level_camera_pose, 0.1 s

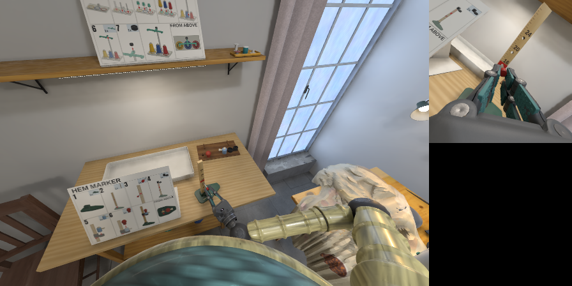R -24 671 371, -56 -1 83, 78 -35 52, 12. Camera 818, 0 67 74, 100 0 0
R494668343444499583578465552012

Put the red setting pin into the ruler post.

R493668344444499583578465552000
